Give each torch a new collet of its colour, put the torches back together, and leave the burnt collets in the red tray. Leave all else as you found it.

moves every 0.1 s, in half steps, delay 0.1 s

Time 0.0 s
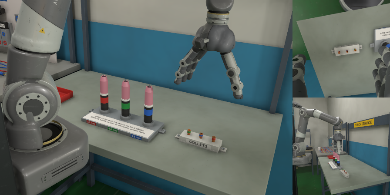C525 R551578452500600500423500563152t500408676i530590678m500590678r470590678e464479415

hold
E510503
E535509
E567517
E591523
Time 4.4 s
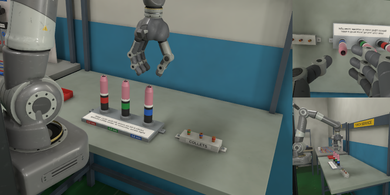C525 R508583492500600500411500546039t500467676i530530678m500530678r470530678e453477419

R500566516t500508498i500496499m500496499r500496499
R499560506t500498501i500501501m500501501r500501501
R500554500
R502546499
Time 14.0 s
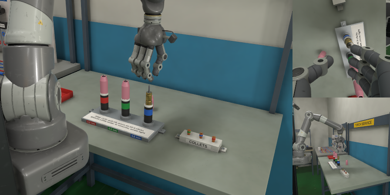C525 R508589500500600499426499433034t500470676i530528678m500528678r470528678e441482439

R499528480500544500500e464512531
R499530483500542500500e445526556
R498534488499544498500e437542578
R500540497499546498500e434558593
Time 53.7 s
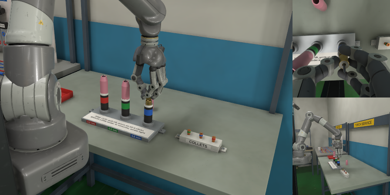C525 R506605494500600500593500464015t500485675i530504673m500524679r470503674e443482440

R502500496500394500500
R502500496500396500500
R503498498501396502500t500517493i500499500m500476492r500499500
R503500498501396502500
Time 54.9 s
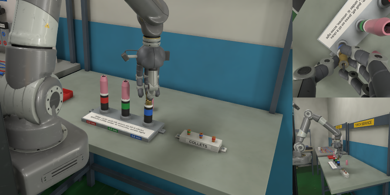C525 R508605492500600500461500592016t500484676i530506675m500523679r470506675e452481433

R501500502500402500500
R501500502500402500500
R502500503500404500500
R502500503500404500500
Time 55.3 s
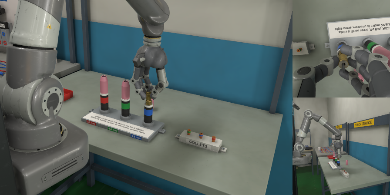C525 R508605493500600500413500549016t500484675i530507675m500523679r470506675e453481432

R501500504500400500500
R500500503500400500500
R501500502500430500500
R500500500500464500500
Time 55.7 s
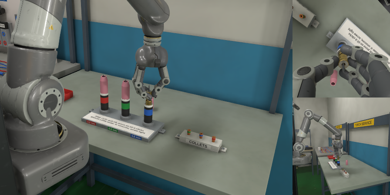C525 R509605494500600500403500475016t500484675i530507675m500523679r470506675e456481431

R500500500500482500500
R500500500500486500500
R500500500500486500500
R500500500500486500500
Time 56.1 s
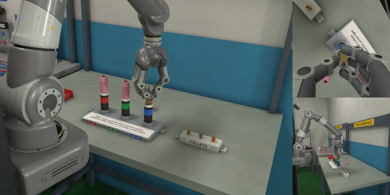C525 R509605494500600500407500462016t500484675i530507675m500523679r470506675e456481431

R500500500500486500500
R500500500500486500500e508500494
R500500500500486500500e519498485
R500500500500486500500e525500480
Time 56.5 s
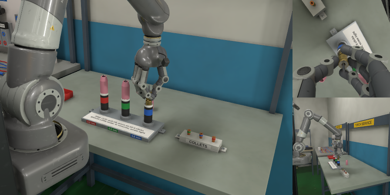C525 R508605494500600500412500452016t500484675i530507675m500523679r470506675e458481429

R500498500500484500500t500511496i500499500m500480493e528500478
R500500500500484500500e530502476
R500500500501486502500e530502476
R500500500501486502500e530504476
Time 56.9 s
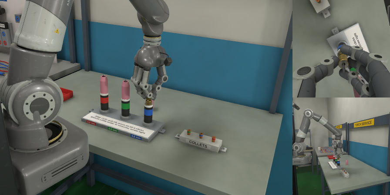C525 R508605494500600500418500442016t500484676i530506675m500523679r470506675e464481425

R500498500500486500500t500510497i500501500e533504477
R498496501500490500500t500509497e525504480
R498492501e510502487
R500492500t500509497m500484494r500501500e502500493
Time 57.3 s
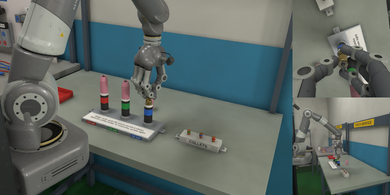C525 R508604494500600500423500437016t500483676i530507675m500522679r470506675e469482421

Rt500508497i500501501
hold
R500500500m500483494r500501501
Ri500501500
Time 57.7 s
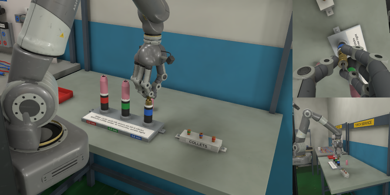C525 R508604494500600500423500437016t500483676i530508676m500522679r470507676e469482420

R500484500t500507497e498498491
R500462500m500485495e498496478
R500444500m500484495r500501500e502496468
R501434502e507498461
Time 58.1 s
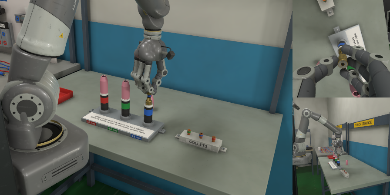C525 R508598494500600500423500437016t500483676i530508676m500522679r470508676e469481418

R505432503t500510497i500499500m500483494r500499500e515502465
R521444517500502500500t500511496r500498499e530508484
R539460533500508500500m500482493
R560494550500516500500t500510496m500484494
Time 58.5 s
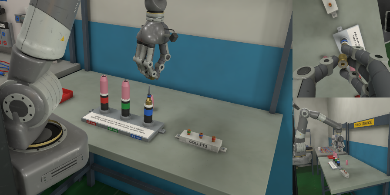C525 R513584498501600500421501439016t500483676i530508676m500522679r470507676e475483412

R572528558500522500500
R568568553500530500500t500509497r500501500
R557600546500536500500t500508497
R548614541500536497500i500501500m500483494
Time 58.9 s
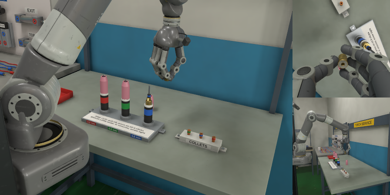C525 R527597509499600499409499458016t500483676i530507676m500522679r470507676e493494423

R545616538502536496500
R542614533503532498500t500509497
R536610530502524499500
R523596520502514499500t500510496i500499499m500482493r500499500
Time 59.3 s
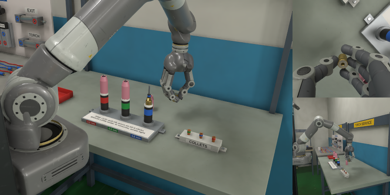C525 R537622517500600499402500480016t500483676i530508676m500522679r470508676e505508435

R510578510e528540519
R503554500i500499500e519526508
R500536497e509516505
R500518500e504506502
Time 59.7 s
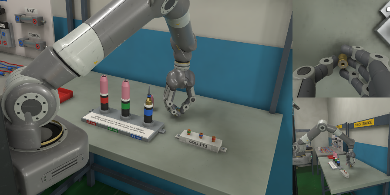C525 R538635518500600500402500482016t500483676i530507676m500522679r470507676e509515438

Re501502502
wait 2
Rt500507497m500487495
Rt500502499m500495499
R500500500500502500500t500499500i500501500m500501500r500501500
